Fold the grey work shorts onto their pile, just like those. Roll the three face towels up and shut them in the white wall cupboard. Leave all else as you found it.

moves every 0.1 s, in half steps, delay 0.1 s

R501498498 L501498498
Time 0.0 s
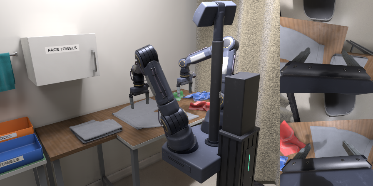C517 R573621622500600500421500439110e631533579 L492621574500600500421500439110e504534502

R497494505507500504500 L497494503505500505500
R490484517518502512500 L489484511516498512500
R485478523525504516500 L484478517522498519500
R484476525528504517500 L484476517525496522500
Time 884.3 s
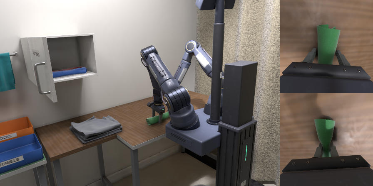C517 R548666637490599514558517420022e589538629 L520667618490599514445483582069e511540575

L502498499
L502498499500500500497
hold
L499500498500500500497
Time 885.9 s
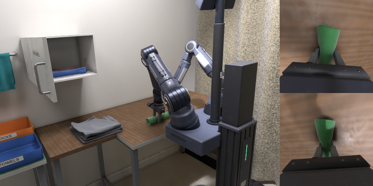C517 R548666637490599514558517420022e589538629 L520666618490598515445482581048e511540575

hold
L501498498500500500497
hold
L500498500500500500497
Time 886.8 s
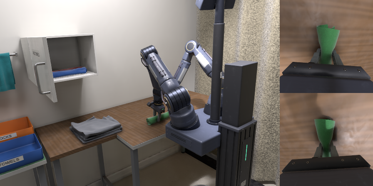C517 R548666637490599514558517420022e589538629 L520666618490598514445483582036e511539575

L501498498500500500497
L499498498
L499498498500500500497
hold
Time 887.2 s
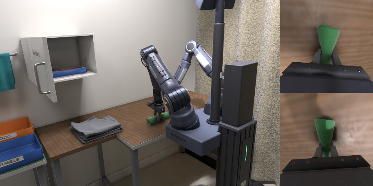C517 R548666637490599514558517420022e589538629 L520666618490599514445483582030e511539574

hold
hold
L501500498500500500497
hold
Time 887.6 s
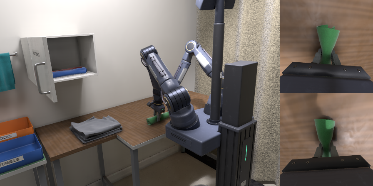C517 R548666637490599514558517420022e589538629 L520666618490599514445483582028e510539574

L499498498500500500497
L500498500
L500498500501500502497
L501500498
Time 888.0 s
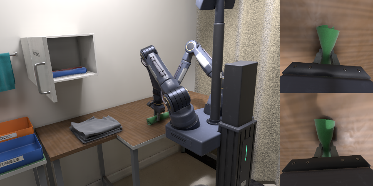C517 R548666637490599514558517420022e589538629 L520666618490598514445483582024e511539574

L501500498500500500497
hold
hold
hold
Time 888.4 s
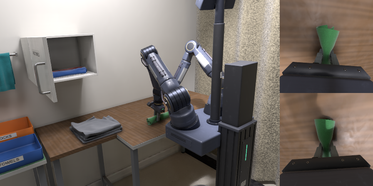C517 R548666637490599514557517420022e589538629 L520666618490598514445483582022e511539575

hold
hold
L501498498500500500497
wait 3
R501494498 L500496500
R501484498500502500500 L499486498
R499474498500504500500 L501476498500498500500
R499468498 L501472498
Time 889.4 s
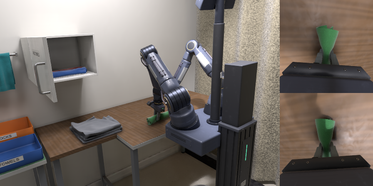C517 R548663637490599514556517419022e592537628 L520663618490598514444483581021e510538573

R499468498502502501500 L502472499
R500470500 L499470498502500499500
R499470498 L501470498
R501470498 L501470498
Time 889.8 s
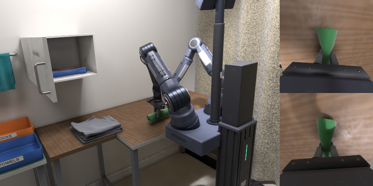C517 R548657637490598515556518419022e596533627 L520657618490598515444482581021e509534568

R501468498 L500470500501500502500
R500470500 L500470500
R500470500 L500468500
R500468500 L500468500
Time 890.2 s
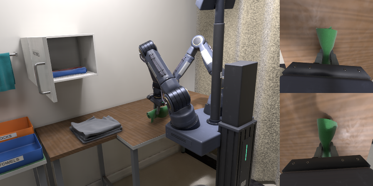C517 R548651637490598515556518419022e600530626 L520651618489598515444481581021e509531564

R500468500 L498468501
R500470500 L500468500
R500474500502500501500 L498472499
L499484498
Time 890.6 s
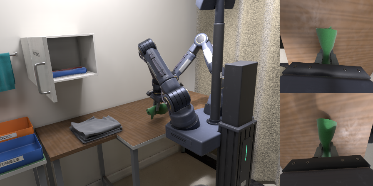C517 R548645637489598516556519419022e604528625 L519645618489598515444481581021e508529560

R499494498
hold
hold
hold
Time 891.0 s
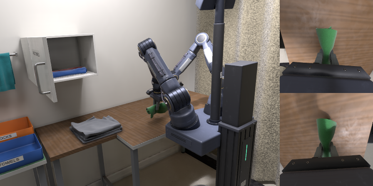C517 R547644637489598516556519419022e605527624 L519645618489598515444481581021e508529560

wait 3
R495474505502502501500 L495472505502502501500
R489448511 L489448513505504503500
R485436512502504501500 L483436515505504503500
R485438512503504503500 L483438515505504503500
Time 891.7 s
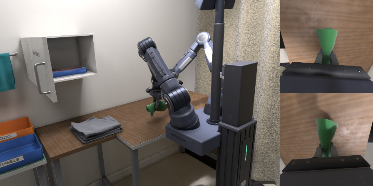C517 R546638639489598517554521419022e609525622 L518638620488598518446479581021e507526555

R483438513505504503500 L481436515503502503497
R483436513505502503500 L481436513503502503500
R482438511504502501500 L481440513503504503500
R482440511504504501500 L479438514505504503500
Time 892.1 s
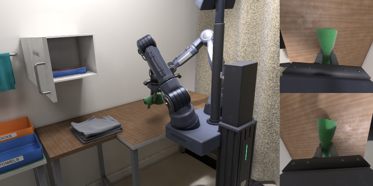C517 R542625642487597520552524418022e613522619 L514625623487597520448476582020e506523548

R480440510505504503500 L479438514505504503500
R480440510503504503500 L478440512
R480440510503502503500 L478440512505502503500
R480442510505502503500 L478442512505504503500
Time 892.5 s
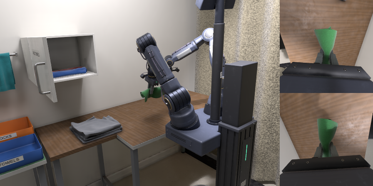C517 R538613644486596523550527417022e615520617 L509613626486596523450473582019e506521543

R480440510509504504500 L475440513507504504500
R478440510512506505500 L475438515510504506500
R475440509514506507500 L475440515514506507500
R475440509517506508500 L473440516517506508500
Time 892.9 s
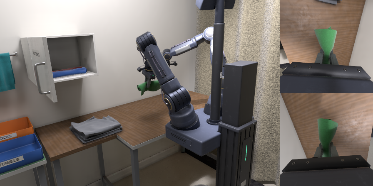C517 R533601647484594529546533418022e615518613 L504600630484594530454466582019e506519538

R473442507517506510500 L470442512519506509500
R473442507519506509500 L470440512519506509497
R471440508519506509500 L468440511519506509500
R469440506519506507500 L466440511519506509500
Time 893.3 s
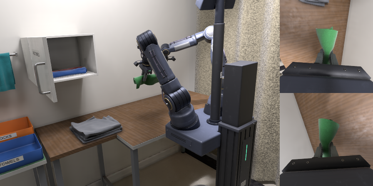C517 R527589648480589542540546421022e614517610 L498588633480588542460453579019e507517531

R468442505519506507500 L466442511519506509500
R468442503519506509500 L464440512519506509500
R467442501519508509497 L463440510517506508500
R465444501517508510500 L463442508517506508500
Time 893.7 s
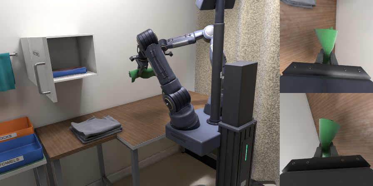C517 R520577649477581554534558426022e610516607 L490577635476581554467441573018e507516525

R465442501519506507500 L461442509519506509497
R467446501519504507500 L465446507519506509500
R481466499512504505500 L478466504
R494486500
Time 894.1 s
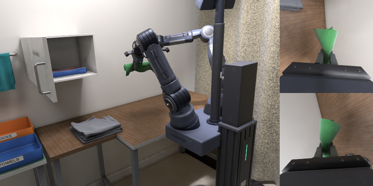C517 R513566650475573564527569433020e605516604 L482566637474572565474431567017e507516521

L502496499
L504498499
hold
hold
